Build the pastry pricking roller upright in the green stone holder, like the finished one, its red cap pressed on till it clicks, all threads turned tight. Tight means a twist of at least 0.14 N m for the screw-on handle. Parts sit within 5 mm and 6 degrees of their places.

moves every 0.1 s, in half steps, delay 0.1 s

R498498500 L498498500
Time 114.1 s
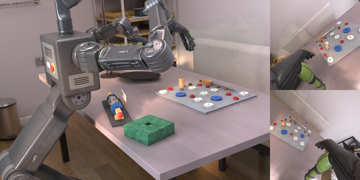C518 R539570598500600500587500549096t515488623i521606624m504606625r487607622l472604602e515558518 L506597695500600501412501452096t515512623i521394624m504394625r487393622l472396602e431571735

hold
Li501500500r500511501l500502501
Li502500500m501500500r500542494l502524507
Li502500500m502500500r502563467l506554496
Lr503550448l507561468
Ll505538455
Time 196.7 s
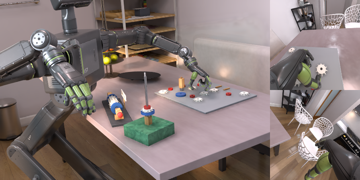C518 R452585486500600500576500435096t515488623i521606624m504606625r487607622l472604602e362566503 L572636657480591463412500547037t515489613i515418613m506456574r490460566l479460559e502571728

hold
L498502496
L497506492
L491516483
L489526479e508500493
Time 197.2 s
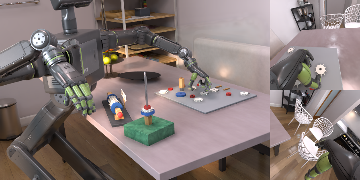C518 R452585486500600500576500435096t515488623i521606624m504606625r487607622l472604602e362566503 L572638656480591463412500547037t515489613i515418613m506456574r490460566l479460559e502571727

L489534479e513502489
L493534486
L496530494
L500524500
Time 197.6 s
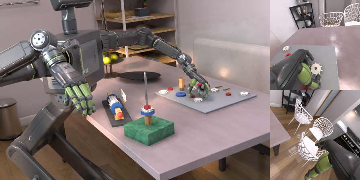C518 R452585486500600500576500435096t515488623i521606624m504606625r487607622l472604602e362567503 L570645652480591463412500547037t515489613i515418613m506456574r490460566l479460559e504573725

L500514502
L500506502t501495494i501505494
L500506500
L498510496t501496495i501504496
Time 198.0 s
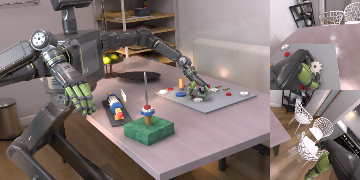C518 R452585486500600500576500435096t515488623i521606624m504606625r487607622l472604602e362567503 L570648652480591463412500547032t516486610i515421610m506456574r490460566l479460559e505574725

Lt501496498i501503499
Lt501495500i501505500
Lt500495500i500505500
Lt500496500i500505500
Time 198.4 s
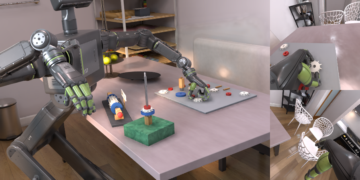C518 R452585486500600500576500435096t515488623i521606624m504606625r487607622l472604602e362567503 L570649652480591463412500547024t517480607i517427608m506456574r490460566l479460559e505574724

Li500505500
Lt500501500i501505500
Li500501499
Lt500498499i501502498m500500498r500500498l500500499
Lt500496499m500500497r500500497l500500497
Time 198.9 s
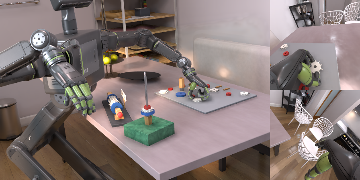C518 R452585486500600500576500435096t515488623i521606624m504606625r487607622l472604602e362567503 L570649652480591463412500547022t517480607i517430608m506456574r490460566l479460559e505574724

Lt500495499i500504499m500500497l501500497
Lm500500497r500500497
L500494500m500500497r500500497l501499498
L500482500m500500497l500500498
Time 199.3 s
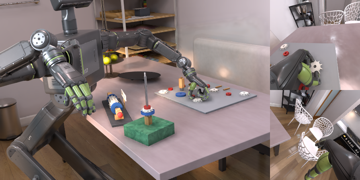C518 R452585486500600500576500435096t515488623i521606624m504606625r487607622l472604602e362567503 L570649652480591463412500547020t517478607i517430607m506456570r490460562l479460556e505574724

L496456494500502500500m500500497r500500497l500500498
L489432481500506500500i501505499m500500497l500500498
L471418454498518500500
L456416431498528500500m500499498r499499499l500499499
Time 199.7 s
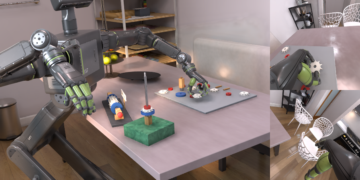C518 R452585486500600500576500435096t515488623i521606624m504606625r487607622l472604602e362567503 L568638649479591464413500550020t517478607i517430608m506456566r491460559l479460553e504570726

L447418418500532500500e517470487
L443422414500532500500
L441424412500532500500r500499499
L441426412500532502500
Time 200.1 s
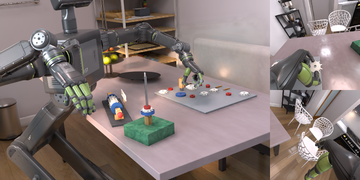C518 R452585486500600500576500436096t515488623i521606624m504606625r487607622l472604602e362566503 L556621632471591469427500569020t517478607i517430608m506455565r490459558l478459553e508565722

L443422412500532502500
L443422412500534500500
L443422412498534500500e538464442
L443424412498532502500
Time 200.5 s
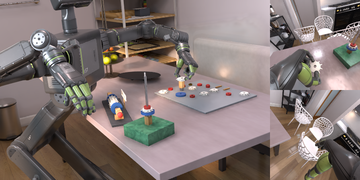C518 R452585486500600500576500435096t515488623i521606624m504606625r487607622l472604602e362566503 L545607616466591477443500582020t517478607i517430608m506455565r490458558l478459553e514561714

L443424414500532502500
L441424414500532500500
L439428412498532500500
L438436408498532500500e526466407
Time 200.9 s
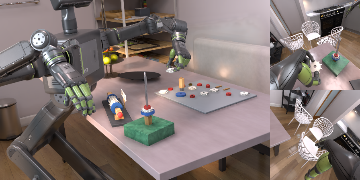C518 R452585486500600500576500435096t515488623i521606624m504606625r487607622l472604602e362566503 L532591597461591486465499594020t517478607i517430608m506455565r490458558l478459553e521554699

L438454406500530500500e520468401
L438472410500528500500e516484401
L447490424498520502500e509494420
L460500443498510502500e504496442
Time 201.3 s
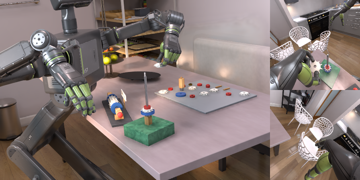C518 R452585486500600500576500435096t515488623i521606624m504606625r487607622l472604602e362566503 L518581577459591495487499599020t517478607i517430608m506455565r490458558l478459553e526548678

L476504468
L489500487
hold
hold
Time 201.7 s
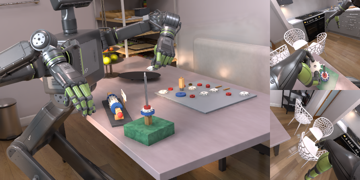C518 R452585486500600500576500435096t515488623i521606624m504606625r487607622l472604602e362566503 L512581569458590497491500600020t517478607i517430608m506455565r490458558l478459553e526547670

L500500502
hold
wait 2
L500498504
L500498506
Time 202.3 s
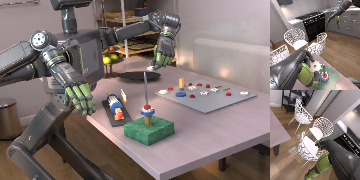C518 R452585486500600500576500435096t515488623i521606624m504606625r487607622l472604602e362566503 L512582568458590496491500600020t517478607i517430608m506455565r490458558l478459553e526548670

hold
hold
hold
L496498502
L490498501
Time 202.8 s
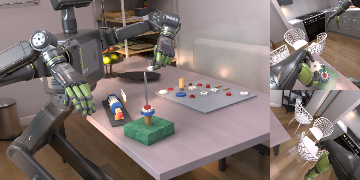C518 R452585486500600500576500435096t515488623i521606624m504606625r487607622l472604602e362566503 L512582569458590496491500600020t517478607i517430608m506455565r490458558l478459553e526548670

L480498501
L470500500
L466500498
L468502498
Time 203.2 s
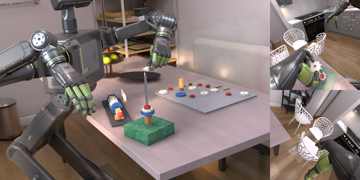C518 R452585486500600500576500435096t515488623i521606624m504606625r487607622l472604602e362566503 L507582568458591496491500600020t517478607i517430608m506455565r490458558l478459553e526547670

L478504501
L490506501
L498512502
L500518502
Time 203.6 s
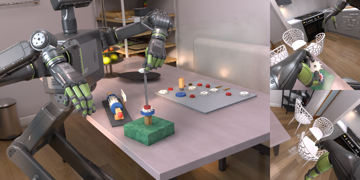C518 R452585486500600500576500435096t515488623i521606624m504606625r487607622l472604602e362566503 L503584568458591496491500600020t517478607i517430608m506455565r490458558l478459553e526547670

L500524504
L500530504
L500538502e502510496
L498556504
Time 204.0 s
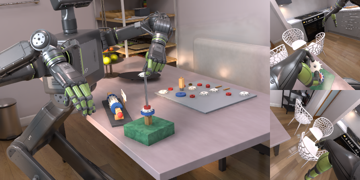C518 R451585486500600500576500436096t515488623i521606624m504606625r487607622l472604602e362566503 L504590568458591496491500600020t517478607i517430608m506455565r490458558l478459553e527549670

L498568502
L500578502
L500586502
L500584504e505538492
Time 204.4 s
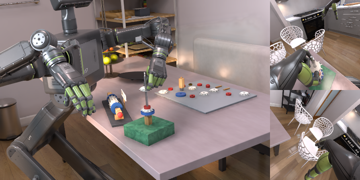C518 R452585486500600500576500435096t515488623i521606624m504606625r487607622l472604602e362566503 L503604568458590496491500600020t517478607i517430608m506455565r490458558l478459553e528555670

L500564504
L500542502
L500526502
L498516502t501498499i500504499
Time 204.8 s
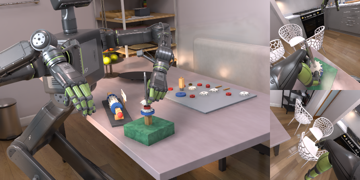C518 R452585486500600500576500435096t515488623i521606624m504606625r487607622l472604602e362566503 L503618568457590496491500600020t517478607i517430608m506455565r490458558l478459553e528563669

L500508502t500499500i500501500
L500504502t500501500i500499500
Lt499504500i500497500
Lt498506501i500495500
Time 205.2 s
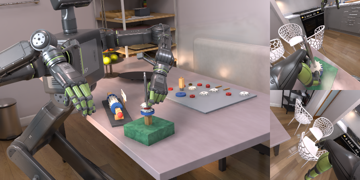C518 R452585486500600500576500435096t515488623i521606624m504606625r487607622l472604602e362566503 L503619568458591496491500600022t517479607i517429608m506455565r490458558l478459553e528563669

Lt499506500i499491499m500501504r500500502l500501502
Li499494499m500500506l500501504
Lm500500506r500501506
Lm500500505l500500503
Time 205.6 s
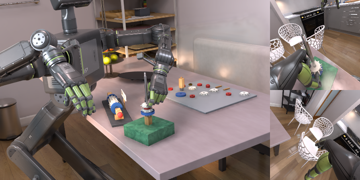C518 R452585486500600500576500435096t515488623i521606624m504606625r487607622l472604602e362566503 L503619568458591496491500600031t516484607i516421607m506456569r490459560l478460555e528563669

L500494502i500501500r500501505
L506486504m500501502r500500502l500500502
L518474505r500500502
L538470508m500500501l501500501
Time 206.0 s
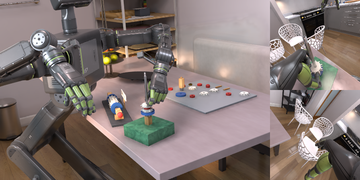C518 R452585486500600500576500435096t515488623i521606624m504606625r487607622l472604602e362566503 L505617568458591496491500600030t516485607i516422607m506457574r490460565l478460558e528563669

L565474516
L584484537500502500500l501501501e498508528
L584498569500504500500
L574508597t500495499i500505500
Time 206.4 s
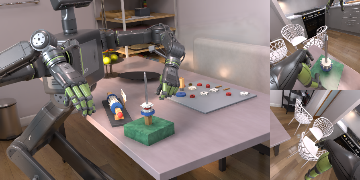C518 R452585486500600500576500435096t515488623i521606624m504606625r487607622l472604602e362566503 L519613574458591497492500600031t516485607i516422607m506456574r490460566l479461559e528564673

L565516610500504500500
L559518614i500502500e481518579
L557520614500504500500i500502500m500500499r500500499l500500499e479510571
L557518614i500501500m499500500r500500499l500500501e478508565
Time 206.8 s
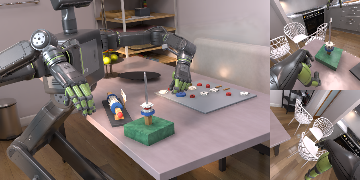C518 R452585486500600500576500436096t515488623i521606624m504606625r487607622l472604602e362566503 L533617597458591497494500600024t516480606i516426608m506456574r490460566l479461560e526569689

L557522614502504500500i500502499l500499500e476514557
L557518614i500501500m500500501r500500501l500500501e479512547
L559518614500504500500i500502500m501500500r499500500l500500499e484508535
L559522614500504500500t501497499i501504499m501500497r500500497l500500498e484512529
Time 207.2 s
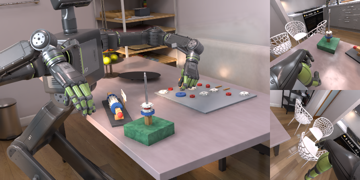C518 R452585486500600500576500435096t515488623i521606624m504606625r487607622l472604602e362566503 L545621621458591499497500600023t516480606i517428607m506456574r490460566l479461560e521571702

L559522614500504500500t501500500i500499500m500501500r501500500l501500500e489510519
L557530612502504500500m500500501r500500501l500500501e494512508
L555532610502504500500t500501501l500500501e498512498
L554538604502506500500e507516480
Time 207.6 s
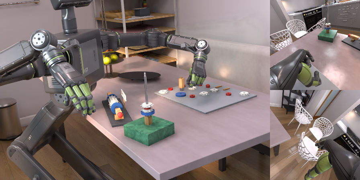C518 R452585486500600500576500435096t515488623i521606624m504606625r487607622l472604602e362566503 L560628648457590499500500600022t517479606i517427607m506457574r490460566l478461560e518574706

L548538595e514518469
L541536581e517518459
L532528560500502498500
L522520539
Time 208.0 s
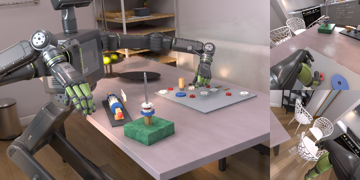C518 R452585486500600500576500436096t515488623i521606624m504606625r487607622l472604602e362566503 L568635664457590500501500600022t517479607i517427607m507456574r490460566l478461560e520577701

L511510521
L503504510
hold
hold
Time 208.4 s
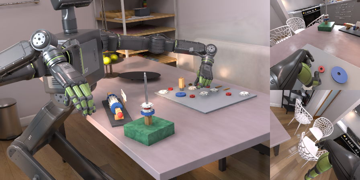C518 R452585486500600500576500435096t515488623i521606624m504606625r487607622l472604602e362566503 L570637668458591500502501600022t517479607i517427607m507456574r490460566l478461560e523580695

L500498500
hold
hold
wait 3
L498498500
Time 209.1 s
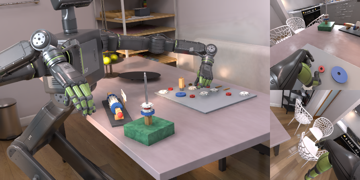C518 R452585486500600500576500435096t515488623i521606624m504606625r487607622l472604602e362566503 L570637668458591501502500600022t517479607i517427607m507456574r490460566l478461560e523580695

hold
hold
L498502500
L492508501
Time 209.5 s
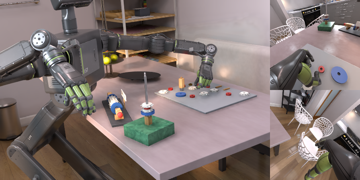C518 R452585486500600500576500435096t515488623i521606624m504606625r487607622l472604602e362566503 L570637668458591501502500600022t517479607i517427607m507456574r490460566l478461560e523580695

L482520503
L474530502
L476538502
L482540503500500500500
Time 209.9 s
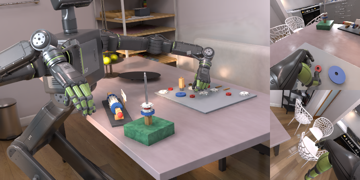C518 R452585486500600500576500435096t515488623i521606624m504606625r487607622l472604602e362566503 L566642668458591501502500600022t517479607i517427607m507456574r490460566l478461560e520581700

L490534501
L496526502t500495500i500505501
L498514500
L498506500i501505500
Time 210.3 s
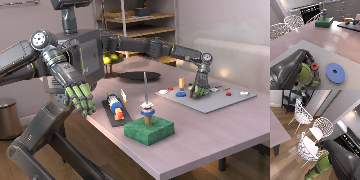C518 R452585486500600500576500435096t515488623i521606624m504606625r487607622l472604602e362566503 L565649669458591501502500600019t517477607i517430608m507456574r490460566l478461560e519585701

Li501506500
L500500500t501499500i501505500
Lt501498500i501505500
Lt500501499i500501499
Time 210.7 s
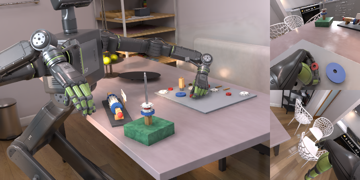C518 R452585486500600500576500435096t515488623i521606624m504606625r487607622l472604602e362566503 L565650668458591501502500600013t517474607i518436608m507456574r490460566l478461560e519585700

Lt499498499i500503498m500500498r500500498l501500498
Lm500500497r500500497
Lt500496499i500504499m500500497l501500497
Lm500500497r500500497
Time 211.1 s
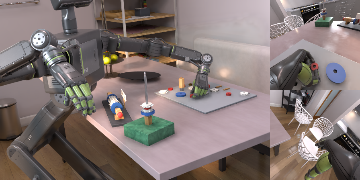C518 R452585486500600500576500435096t515488623i521606624m504606625r487607622l472604602e362566503 L565650668458591501502500600012t517473606i518436608m507456572r490460563l479461557e519585700

Lm500500497r500500497l500500498
L498492502i501505498m500500497l500500498
L498482500m500500497r500500497l500499498
L497458492
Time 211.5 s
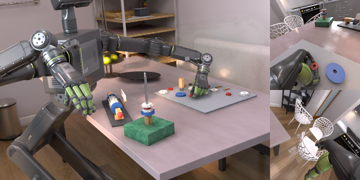C518 R452585486500600500576500435096t515488623i521606624m504606625r487607622l472604602e362566503 L564649669458591501502500600011t517472607i517436608m507456568r490460561l479460555e519585701

L489434481m500500497r500499498l500499498e492460536
L475420454500498500500
L459422427500496500500
L452426411498496500500m500499499r500499499
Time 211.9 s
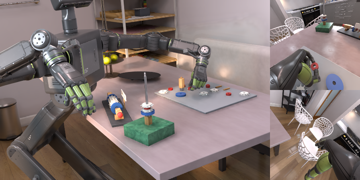C518 R452585486500600500576500435096t515488623i521606624m504606625r487607622l472604602e362566503 L561635661458591501501499600011t517472607i518436608m507456565r490459558l478459553e517578708

L448430408498496502500
L448430406500496502500e497470508
L448430406500496500500
L448430406498496500500
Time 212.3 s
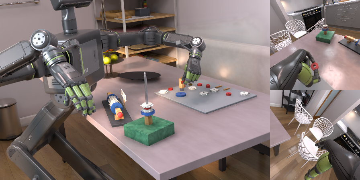C518 R452585486500600500576500435096t515488623i521606624m504606625r487607622l472604602e362566503 L548619639458591500498499600012t517472607i518436608m507455564r490459558l478459553e515570712

L448432406498496502500
L448432406500494502500e518474475
L448432406e518468469
L450432409498496500500e521464461
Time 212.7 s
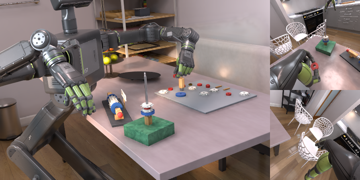C518 R452585486500600500576500436096t515488623i521606624m504606625r487607622l472604602e362566503 L538606622458591499495499600012t517472607i518436608m507455564r490459558l478459553e517567709

Re498500500 L450432409498496500500
L448432408500496500500
L448432408500496500500
L448438406
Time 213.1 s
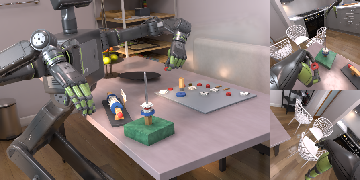C518 R452585486500600500576500435096t515488623i521606624m504606625r487607622l472604602e362566503 L526590599458591497492499600012t517472607i518436608m507455564r490459558l478459553e523556695

L446444402
L446460402e513464419
L448478406e509470418
L457492423e504478432
